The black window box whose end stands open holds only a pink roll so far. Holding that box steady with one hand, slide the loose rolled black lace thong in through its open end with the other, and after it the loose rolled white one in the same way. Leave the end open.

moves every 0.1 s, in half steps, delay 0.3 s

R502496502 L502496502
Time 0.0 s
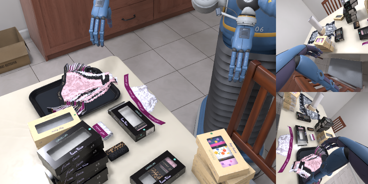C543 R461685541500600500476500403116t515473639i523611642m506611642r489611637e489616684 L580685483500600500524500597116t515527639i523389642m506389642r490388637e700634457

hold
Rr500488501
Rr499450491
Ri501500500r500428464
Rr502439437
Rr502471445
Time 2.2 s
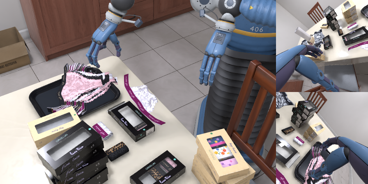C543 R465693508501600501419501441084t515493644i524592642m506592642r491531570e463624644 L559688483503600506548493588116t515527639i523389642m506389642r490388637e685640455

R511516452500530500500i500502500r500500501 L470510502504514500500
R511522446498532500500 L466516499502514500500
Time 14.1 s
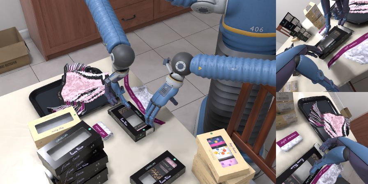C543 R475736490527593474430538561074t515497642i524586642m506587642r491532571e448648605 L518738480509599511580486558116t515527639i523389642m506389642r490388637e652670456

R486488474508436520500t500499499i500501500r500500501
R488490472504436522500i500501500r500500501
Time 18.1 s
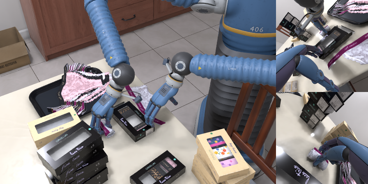C543 R460748469495600496422493437024t515521644i524561643m506561643r491531570e450646595 L518738480510599511580486558116t515527639i523389642m506389642r490388637e652670456

R506450512t500504500r500501497
R506464512r500501498
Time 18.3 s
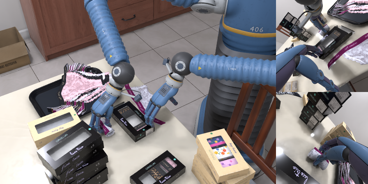C543 R460745469495600496422493437022t515523644i523560642m506561642r491532569e450645597 L517738480509599511580486558116t515527639i523389642m506389642r490388637e652670456

R504480508
Ri500498499m500497499r500501499
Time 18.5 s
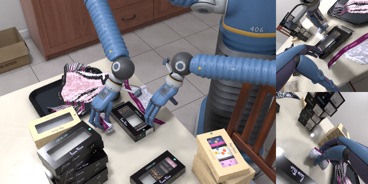C543 R461740470495600495422493437021t515524644i523560642m506560642r491532566e450644599 L518738480510599511580486558116t515527639i523389642m506389642r490388637e652670456

R502496502t500504500
hold
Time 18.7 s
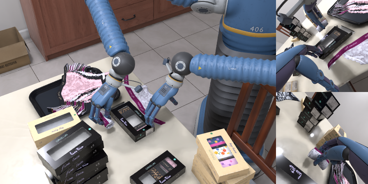C543 R461737471495600496422493437020t515525644i523560642m506560642r491532565e450644602 L518738480510599511580486558116t515527639i523389642m506389642r490388637e652670456

R502496502500502500500i500498500m500498500
R502496510500510498500
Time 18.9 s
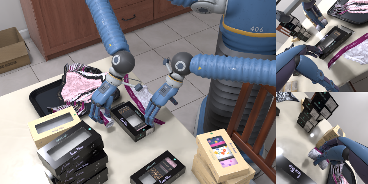C543 R461736471495600496422493437019t515525644i523559642m506559642r491533564e450644602 L518738480509599511580486558116t515527639i523389642m506389642r490388637e652670456

R502496518502522494500
R502496528502536490500t500504500i500497499m500497499
R501494536504546486500
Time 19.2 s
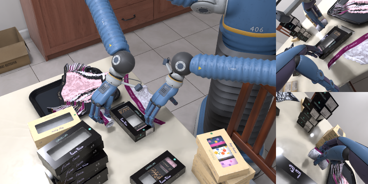C543 R461736472495600496422493438018t515525644i523559642m506559642r491533564e450644602 L518738480509599511580486558116t515527639i523389642m506389642r490388637e652670456

R501496542504552484500
R501496544506556484500t500504500
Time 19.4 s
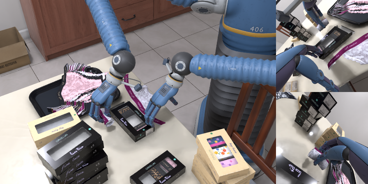C543 R461736473497600496418495443018t515525644i524559642m507559642r491533564e450644602 L518738480509599511580486558116t515527639i523389642m506389642r490388637e652670456

R501496544506558482500 Lm499500500
R503496544506558482500e498508496
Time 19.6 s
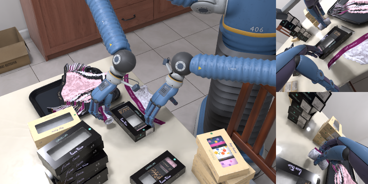C543 R461736477501600498409500458017t515526644i524558642m507558642r491533564e450644602 L518738480509599511580486558116t515527639i523389642m506389642r490388637e652670456

R507498544504558484500e496514500
R509498542500558484500
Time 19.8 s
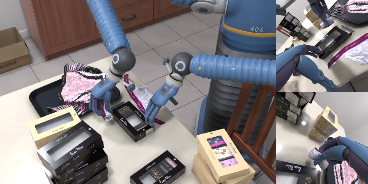C543 R462736482507600498403506477017t515526644i524558642m507558642r491533564e450644602 L518738480509599511580486558116t515527639i523389642m506389642r490388637e652670456

R511500542496560484500 Lm500500501
R513500542494560486500
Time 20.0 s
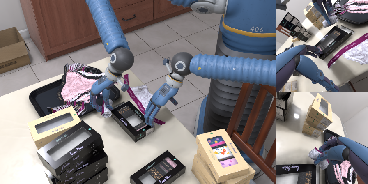C543 R462736486513599498401513498016t515526644i524558642m507558642r491533564e449644603 L518738480510599511580486558116t515527639i523389642m506389642r490388637e652670456

R517500542494558488500
R519502540494556486500
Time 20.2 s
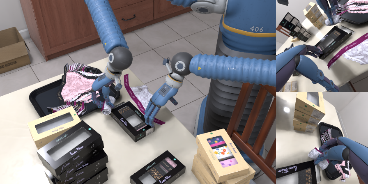C543 R463736490518598494404519519016t515526644i524558642m507558642r491533564e449646605 L517738480510599511580486558116t515527639i523389642m506389642r490388637e652670456

R519502534494554488500
R516502528496548490500
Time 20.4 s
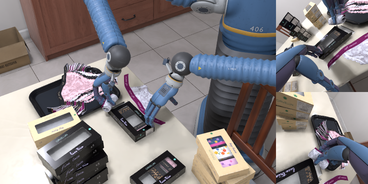C543 R465736494522597487411525539016t515526644i524558642m507558642r491533564e448649608 L517738480510599511580486558116t515527639i523389642m506389642r490388637e652670456

R516508520496534492500
R514514514498522494500
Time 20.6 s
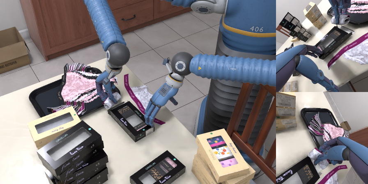C543 R467737498523595480423530556016t515527644i524558642m507558642r491533564e447653612 L518738480510599511580486558116t515527639i523389642m506389642r490388637e652670456

R512520506498514496500
R510522500498508498500 Lm501500501
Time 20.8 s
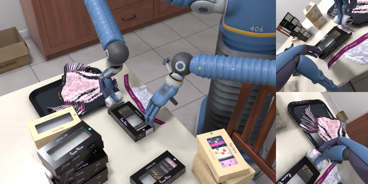C543 R468737500522594474435534568016t515527644i524558642m507558642r491533564e447656615 L518738480510599511580486558116t515527639i523389642m506389642r490388637e652670456

R506514500
hold
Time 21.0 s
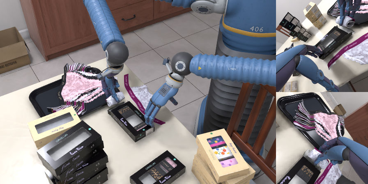C543 R469739502522593471442536573016t515527644i524558642m507558642r491533564e446658616 L517738480510599511580486558116t515527639i523389642m506389642r490388637e652670456

Lm500500501
hold
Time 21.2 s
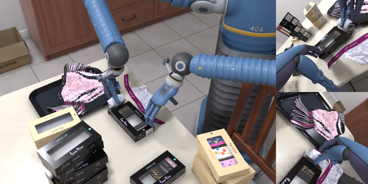C543 R470742502522593470445537575016t515527644i524558642m507558642r491533564e446658616 L517738480510599511580486558116t515527639i523389642m506389642r490388637e652670456

hold
R502492500498500498500t500494501i500506501m500506501r500499501
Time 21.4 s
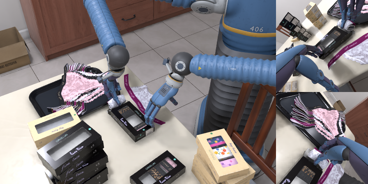C543 R470743502522593470445537575016t515527644i524558642m507558642r491533564e446659616 L518738480510599511580486558116t515527639i523389642m506389642r490388637e652670456

R504490500496502498500t500478499i500521501m500521501r500499504
R506488496496502498500t501468497i500529500m500530500r500498506
R510488490496500498500t501472496i499527499m500525499r500499505
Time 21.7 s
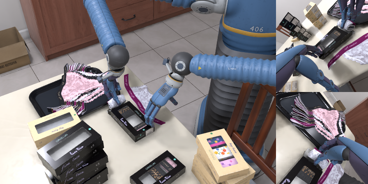C543 R470743502522593470445537575017t515526644i524558642m507558642r491533564e446659616 L517738480510599511580486558116t515527639i523389642m506389642r490388637e652670456

R514490482496498498500t500484497i500514499
R518492478496500496500t500495499m500508499r500500501e500488478
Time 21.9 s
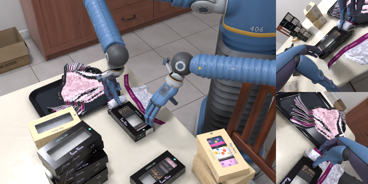C543 R471742501523592468446539575044t515513644i524572643m507572643r491532566e446660617 L517738480510599511580486558116t515527639i523389642m506389642r490388637e652670456

R522494474494500496500 Lm500501501
R524494472492500494500m499500500
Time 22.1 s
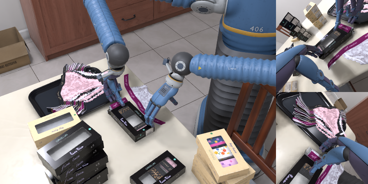C543 R472741500524591467447541574079t515494642i524589642m507588642r492531570e446659616 L518738480510599511580486558116t515527639i523389642m506389642r490388637e652670456

R522498474492500494500m500498500
R520502476492500494500
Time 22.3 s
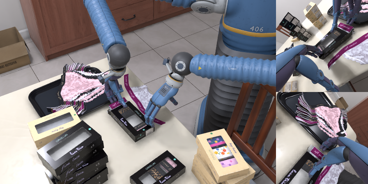C543 R474741497525591466447543574085t515492641i524591642m507592642r491531570e446657614 L518738480510599511580486558116t515527639i523389642m506389642r490388637e652670456

R518504478494500496500m500499500
R518504480496500498500
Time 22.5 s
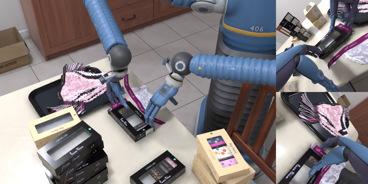C543 R476740494527589463448546572085t515492641i524591642m506592642r491531570e447656612 L517738480510599511580486558116t515527639i523389642m506389642r490388637e652670456

R518502482
R516502484498500500500
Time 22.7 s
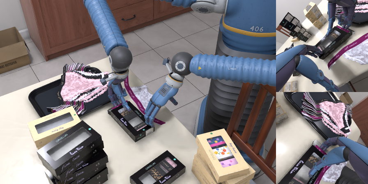C543 R478741491529587461449548571084t515492641i524591642m507591642r491531570e447655610 L517738480509599511580486558116t515527639i523389642m506389642r490388637e652670456

R510500488
R506496494
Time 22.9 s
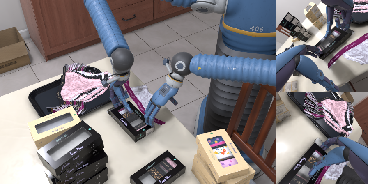C543 R480742489529587460449549571084t515492641i524591642m506591642r491531570e447653608 L517738480509599511580486558116t515527639i523389642m506389642r490388637e652670456

R500494502
R496492510
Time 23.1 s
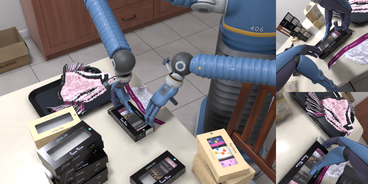C543 R481743487529587460449550570084t515492641i524591642m506591642r491531570e448651605 L518738480509599511580486558116t515527639i523389642m506389642r490388637e652670456

R492488518
R488484522504500502500
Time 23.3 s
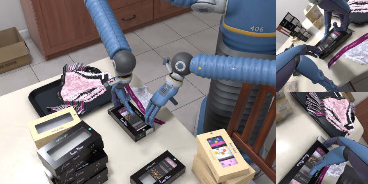C543 R481742486529587460449550570084t515492641i524591642m506591642r491531570e448650604 L517738480509599511580486558116t515527639i523389642m506389642r490388637e652670456

R488474522508500506500
R490464516510500508500
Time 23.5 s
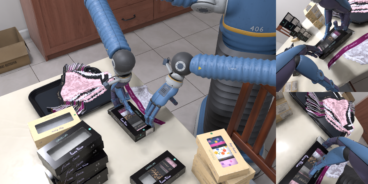C543 R480742488529587459449550570084t515492641i524591642m506591642r491531570e448651605 L517738480509599511580486558116t515527639i523389642m506389642r490388637e652670456

R496472510
hold
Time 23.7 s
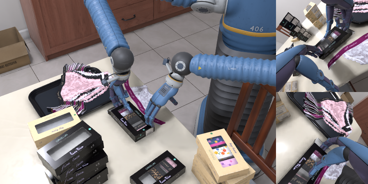C543 R479741490528588461449548571084t515492641i524591642m506591642r491531570e447652608 L517738480509599511580486558116t515527639i523389642m506389642r490388637e652670456

hold
hold
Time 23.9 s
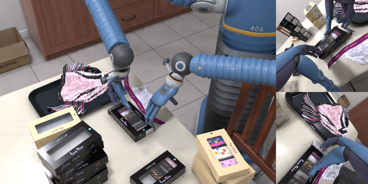C543 R478737492526590464448544573084t515492641i524591642m506591642r491531570e447651608 L517738480509599511580486558116t515527639i523389642m506389642r490388637e652670456

R500480506 L504484502m500500501
R496458510 L506464502m500499500
R492438518e498514526 L508438502m500500499e496470504
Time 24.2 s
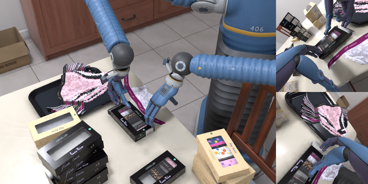C543 R477737492526590464448544573084t515492641i524591642m506591642r491531570e448651608 L517738480509599511580486558116t515527639i523389642m506389642r490388637e652670456

R486428524502498500500 L512424504e500460504
R477424534506490504500 L524416508e514462500
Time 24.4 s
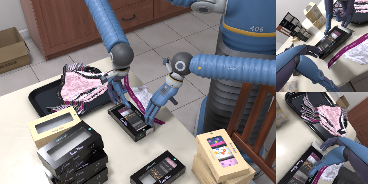C543 R477736492526590464448544573084t515492641i524591642m506591642r491531570e448651609 L518738480510599511580486558116t515527639i523389642m506389643r490388637e652670456

R471424542510484510500 L538416511e522464498
R471428544512482512500 L544420513e526462498
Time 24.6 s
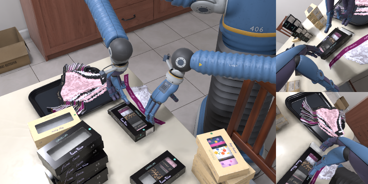C543 R476730494526590464447544573084t515492641i524591642m506591642r491531570e447652612 L518732480510599512580485558116t515527639i523389642m506389642r490388637e653666456

R473436540512482510500 L542430515e524470498
R480452532510486508500 L532448510e514478500
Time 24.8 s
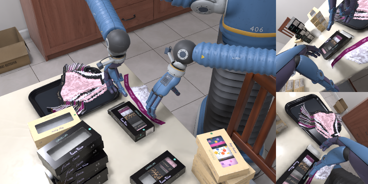C543 R474722497526591466445542572084t515492641i524591642m506591642r491531570e447654616 L520724481510599512580485558116t515527639i523389642m506389642r490388637e655662456

R486468522506490506500 L520464506e510486500
R494484512 L512480504
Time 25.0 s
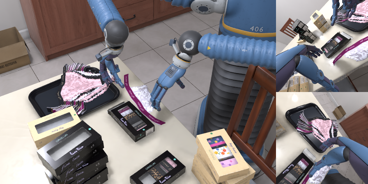C543 R470715502524593472439537570084t515492641i524591642m506591642r491531570e447655619 L524715482510599511580485558116t515527639i523389642m506389642r490388637e659657456

hold
hold
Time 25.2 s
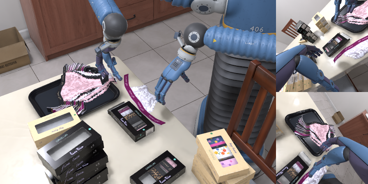C543 R468710506523594476434533567084t515492641i524591642m506591642r491531570e447657621 L528710483510599511580485558116t515527639i523389642m506389642r490388637e662654455

hold
hold
